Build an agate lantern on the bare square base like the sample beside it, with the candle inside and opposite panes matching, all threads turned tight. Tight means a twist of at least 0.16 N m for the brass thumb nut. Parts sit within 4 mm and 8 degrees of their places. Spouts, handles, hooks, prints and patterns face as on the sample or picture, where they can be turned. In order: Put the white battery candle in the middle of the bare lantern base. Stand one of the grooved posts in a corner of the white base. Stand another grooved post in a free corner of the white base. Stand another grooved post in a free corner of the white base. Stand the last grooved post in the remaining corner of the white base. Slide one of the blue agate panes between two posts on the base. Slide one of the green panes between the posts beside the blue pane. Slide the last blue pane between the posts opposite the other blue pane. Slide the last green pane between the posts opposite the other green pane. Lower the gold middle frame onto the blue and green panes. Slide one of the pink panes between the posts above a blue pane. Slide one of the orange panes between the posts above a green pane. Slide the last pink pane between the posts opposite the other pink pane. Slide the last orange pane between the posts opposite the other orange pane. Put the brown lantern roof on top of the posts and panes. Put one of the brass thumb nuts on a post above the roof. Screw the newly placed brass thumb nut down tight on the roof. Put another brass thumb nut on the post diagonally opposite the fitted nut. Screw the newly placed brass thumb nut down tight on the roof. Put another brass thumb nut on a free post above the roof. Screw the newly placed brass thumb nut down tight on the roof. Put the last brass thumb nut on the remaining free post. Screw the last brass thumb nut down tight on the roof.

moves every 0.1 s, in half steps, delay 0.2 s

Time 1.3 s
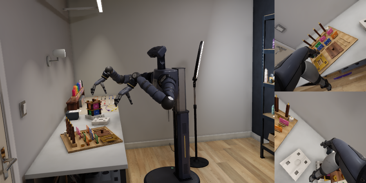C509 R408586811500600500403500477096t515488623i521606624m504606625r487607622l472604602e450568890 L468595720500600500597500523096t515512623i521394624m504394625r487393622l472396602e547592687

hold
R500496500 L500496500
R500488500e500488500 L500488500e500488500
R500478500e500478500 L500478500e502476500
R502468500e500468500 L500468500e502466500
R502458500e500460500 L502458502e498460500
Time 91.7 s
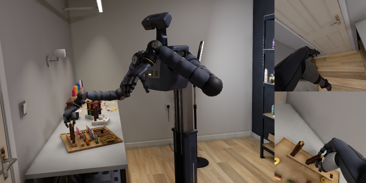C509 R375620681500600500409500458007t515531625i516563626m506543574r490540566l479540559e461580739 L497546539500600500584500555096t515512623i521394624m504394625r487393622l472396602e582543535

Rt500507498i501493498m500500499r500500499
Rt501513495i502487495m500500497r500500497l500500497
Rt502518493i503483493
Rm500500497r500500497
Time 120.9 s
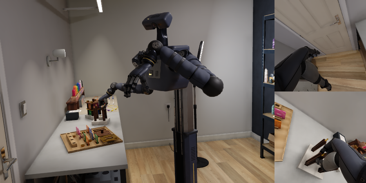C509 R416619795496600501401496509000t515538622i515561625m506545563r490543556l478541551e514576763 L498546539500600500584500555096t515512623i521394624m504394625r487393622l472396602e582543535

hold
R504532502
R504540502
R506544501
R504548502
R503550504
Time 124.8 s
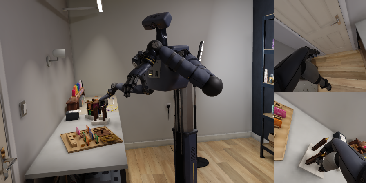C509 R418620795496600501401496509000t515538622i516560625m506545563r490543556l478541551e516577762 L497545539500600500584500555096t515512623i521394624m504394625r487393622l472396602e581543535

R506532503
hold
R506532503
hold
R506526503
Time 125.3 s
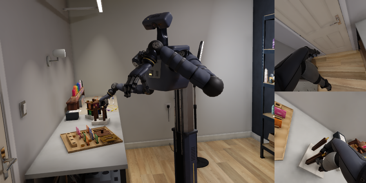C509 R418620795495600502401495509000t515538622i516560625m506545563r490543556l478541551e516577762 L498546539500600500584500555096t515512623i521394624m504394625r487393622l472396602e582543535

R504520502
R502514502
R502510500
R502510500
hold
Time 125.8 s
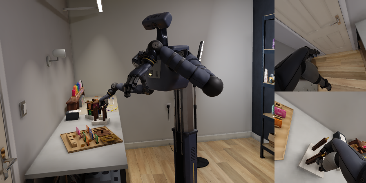C509 R418620795496600501401496509000t515538623i516560625m506545563r490543556l478541551e516577763 L497546539500600500584500555096t515512623i521394624m504394625r487393622l472396602e582543535

hold
R502518500
R504524501
R504530501
R506534501
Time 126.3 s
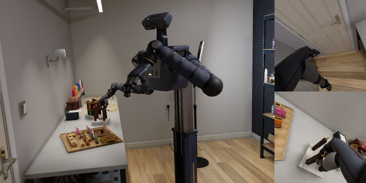C509 R417620795496600502401496509000t515538623i516560625m506545563r490543556l478541551e516577762 L498546539500600500584500555096t515512623i521394624m504394625r487393622l472396602e582543535

R506536501
R506538501
R508538503
R509536505
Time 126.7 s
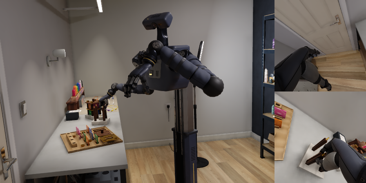C509 R417620794495600502401495509000t515539622i516560625m506545563r490543556l478541551e516577762 L498546539500600500584500555096t515512623i521394624m504394625r487393622l472396602e582543535

R507534507
R503534506
R501534504
R502534500
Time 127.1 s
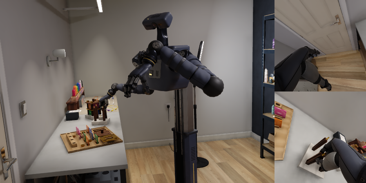C509 R417620795495600502401495509000t515539622i516560625m506545563r490543556l478541551e515577762 L498546539500600500584500555096t515512623i521394624m504394625r487393622l472396602e582543535

R504534501
R506534501
hold
hold
hold
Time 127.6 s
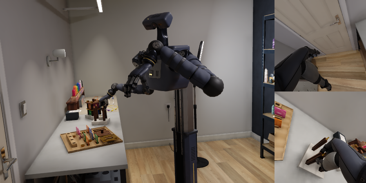C509 R417620795495600502401495509000t515539622i516560625m506545563r490543556l478541551e516577762 L498546539500600500584500555096t515512623i521394624m504394625r487393622l472396602e582543535

R508536501
R508538501
R508538503
hold
R506538503
R504536502
R504530502
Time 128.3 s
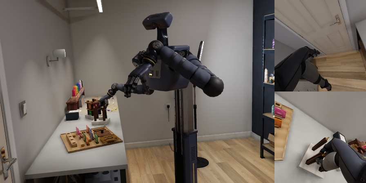C509 R418620795495600502401494509000t515539622i516560625m506545563r490543556l478541551e516577762 L498546539500600500584500555096t515512623i521394624m504394625r487393622l472396602e582543535

R502522500
R502514500
R500508502
hold
R502508500
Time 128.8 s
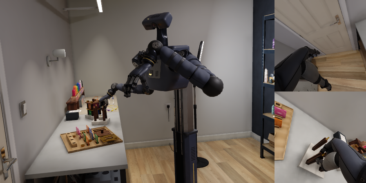C509 R417620794496600501401496509000t515539622i516560625m506545563r490543556l478541551e516577763 L497546539500600500584500555096t515512623i521394624m504394625r487393622l472396602e582543535

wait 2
Rt504528486i507468484
Rt501510496i502488496
Rt500499500i500501500
Rt500498500i500502500
Rt500497500i500503500
Rt500497500i500502500
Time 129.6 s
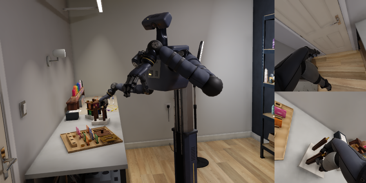C509 R417620795497600501401497510002t515537623i515563625m506545563r490543556l478541551e515576763 L497545539500600500584500555096t515512623i521394624m504394625r487393622l472396602e582543535

Rt500491501i500505500m500498504r500498503l500499502
Rt500491501i500506500m500499505r500498506l500498505
Rt500493501m500499510r500499505l500499504
Rt500497501i500499500m500500504r500499503
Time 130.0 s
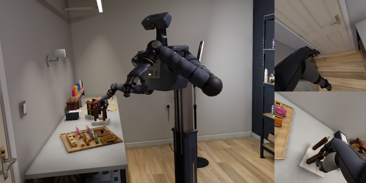C509 R418621795498600501400497510010t515531623i515567625m506544565r490542557l478541552e516576763 L497545540500600500584500555096t515512623i521394624m504394625r487393622l472396602e582543535

Rm500500502r500500502l501500502
Rm500500502r500500502
Rm500499504r500500502l500500502
Rr500500502l500500502
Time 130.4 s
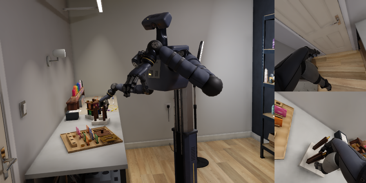C509 R418621795498600501400497510015t515526624i515568625m506544570r490541562l478540556e516576763 L497545539500600500584500555096t515512623i521394624m504394625r487393622l472396602e582543535

Rm500500502r500500502
R500498500r500500502
R500486500l500500501
R500472500r500499501
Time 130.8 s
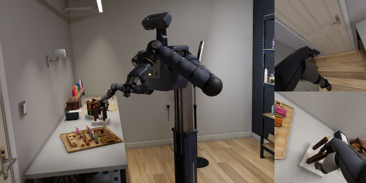C509 R418621795498600501400497510014t515526624i515568625m507543574r490541565l478540558e516576763 L497545539500600500584500555096t515512623i521394624m504394625r487393622l472396602e582543535

R500460500
R500454500
R500460500
R500472500
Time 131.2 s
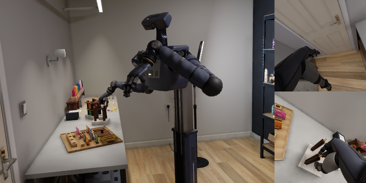C509 R418613795497600501400497510015t515526624i515568625m507543574r490540566l478540559e516574765 L497545539500600500584500555096t515512623i521394624m504394625r487393622l472396602e582543535

R500486500
R500496500
hold
hold
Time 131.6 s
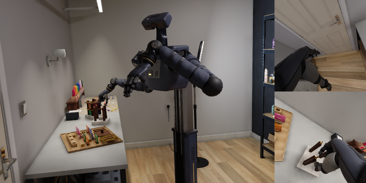C509 R418609795498600501400497510015t515526624i515568625m507543574r490540566l478540559e516573766 L497545539500600500584500555096t515512623i521394624m504394625r487393622l472396602e582543535

Rt500499500i500502500m500501501
Rt500491502i500511502m499501509r500499505l501499501
Rt500477502i501523502m498513534r499501524l502496513
Rt500468499i502528500m496543548r497527550l499509538
Rt501470497i504526497m498558540r497554551l493541547
Ri505517497m500544519r498564530l491563531
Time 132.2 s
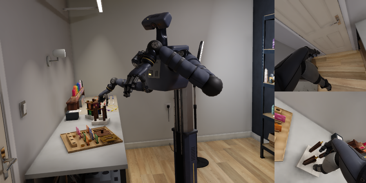C509 R418609795498600501400497510050t515506626i516589628m505554607r489541592l480536574e516573766 L497546539500600500584500555096t515512623i521394624m504394625r487393622l472396602e582543535

Rm501524502r500539508l493551509
Rt500498499m501511499r500518498l498530494
Rm500508499r500508499l501512495
Rl501507496
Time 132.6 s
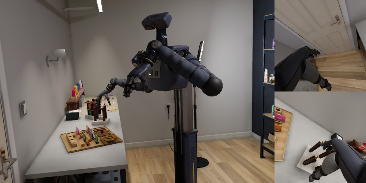C509 R418609795498600501400497510096t515488623i521604625m504602625r488600623l471597606e516573766 L497546539500600500584500555096t515512623i521394624m504394625r487393622l472396602e582543535

hold
hold
hold
hold
hold
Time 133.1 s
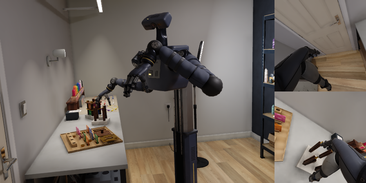C509 R418609795498600501400497510096t515488623i521604625m504606625r487607622l473601604e516573766 L497546539500600500584500555096t515512623i521394624m504394625r487393622l472396602e582543535

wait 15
R498490488t500504501i500498500m500498500r500499500l500498501
R494482471500498500500t500516502i500490501m500490500r500490500l500491504
R487490446500494498500t500518501i500489500m500488500r500488500l500489505
R481504425501490496500m500488500r500490499l500488503
R477518408501484492500t500511500i500492499m500488500r500490499l499487501
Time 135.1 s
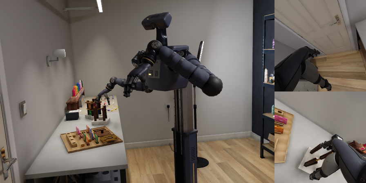C509 R416607788498600501400498507081t515500625i521595626m504598625r487598622l473592608e516573766 L497545540500600500584500555096t515512623i521394624m504394625r487393622l472396602e582543535

R474526400501478490500t500514500i500488500m500488500r500489500l500489500
R473528398501474490500t500516500i500487500m500488500r500488500l500490500e467512492
R475528396501474490500i500488500m500488500r500488500l500489500
R475528396501474490500t500509500i500488500m500488500r500488500l500490500
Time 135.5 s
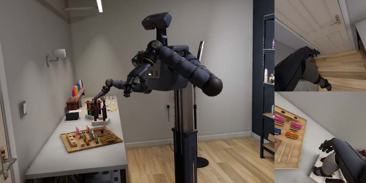C509 R411612767505600503400505492052t515516624i521582625m504584625r487585622l473578609e511576764 L497546539500600500584500555096t515512623i521394624m504394625r487393622l472396602e582543535

R475528396503474490500t500508500i500488500m500488500r500488500l500496500
R475528396503476490500t499500500i500495500m500495500r500493500l500502500
R475528396503476490500t500503499i500498499r500493500l500500499
R475530398503476490500t500501500i500497500m500497500r500497500l500498500
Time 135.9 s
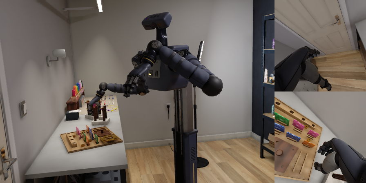C509 R406618744512599507404513473029t515526624i521569625m504570625r487571622l473570609e500578762 L497545539500600500584500555096t515512623i521394624m504394625r487393622l472396602e582543535

R476530400503476492500i500498500m500499500r500495500
R479532413503482494500t500505500i500497500m500498500
R483532429502490496500t500502500i500498500m500497500r500498500
R490530454500496498500t500502500m500499500
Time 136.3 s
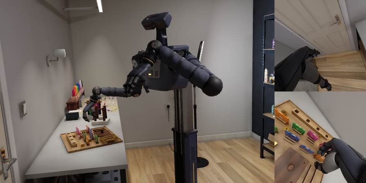C509 R401625723516598512411520458026t515528624i521567625m504569625r487566622l472568609e487580757 L497546539500600500584500555096t515512623i521394624m504394625r487393622l472396602e582543535

R495526475t500505499i500497500m500497500
R499516490t500501500i500499500m500499500
Rt500498500m500498500
Ri500501500
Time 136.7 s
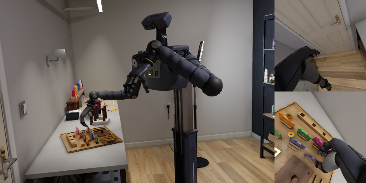C509 R399631716517598513412521457018t515532624i521564625m504566625r487566621l472568609e484582753 L497546539500600500584500555096t515512623i521394624m504394625r487393622l472396602e582543535

hold
R500500500
R502512502500498500500
R502524502
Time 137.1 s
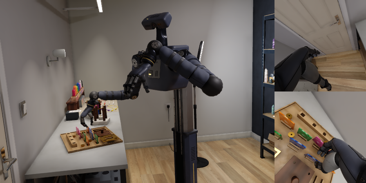C509 R399631716517598513412521457022t515528624i521565625m504565625r487566621l472568609e484582753 L497546539500600500584500555096t515512623i521394624m504394625r487393622l472396602e582543535

R502530500
R500530500
R500526500
R500520500
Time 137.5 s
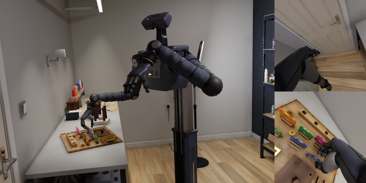C509 R400637716517598513413521456022t515528624i521565625m504565625r487566621l472568609e485583752 L497546540500600500584500555096t515512623i521394624m504394625r487393622l472396602e582543535

R500510500
hold
hold
Rt499503501i501497500m499496499r500502500l500502500
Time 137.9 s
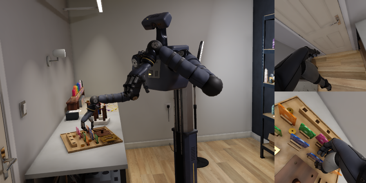C509 R400640716517598513413521456022t515528624i521565625m504565625r487566621l472568609e486584751 L497546539500600500584500555096t515512623i521394624m504394625r487393622l472396602e582543535

hold
Rt499504501m500496499
Rt500506500i500497500m500496499
Rt501506500i500497500m500496499
Rt501505499i500496499m500496498
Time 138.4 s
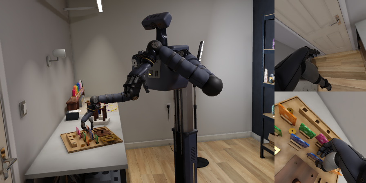C509 R400640716517598513413521456014t514532625i522562625m504561624r487568622l472570609e486584751 L497546539500600500584500555096t515512623i521394624m504394625r487393622l472396602e582543535

Ri500495499m500496499
Rm501496499
Ri499496499
Ri499496498m500496498
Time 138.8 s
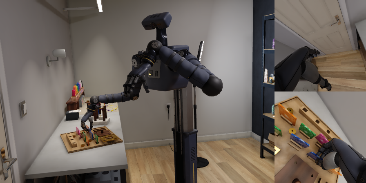C509 R400640716517598513413521456004t515537624i522557624m504556623r487568622l472570609e486584751 L497546539500600500584500555096t515512623i521394624m504394625r487393622l472396602e582543535

Ri499496498m500496498
Rt500501500i500496499m500496498
Rt500503500m500496499
R500492500t500505499m500496499
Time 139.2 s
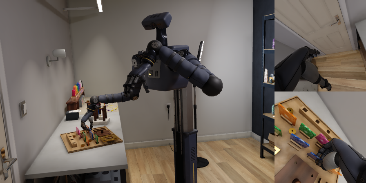C509 R400640716517598513413521456003t515536625i521554623m504552621r487568622l472570609e486584751 L497546539500600500584500555096t515512623i521394624m504394625r487393622l472396602e582543535

R500482500t500506498i500497499
R500470500t500505499i500496499m501496498
R500458502i499495498m501495497
R500442514500502500500t500505499
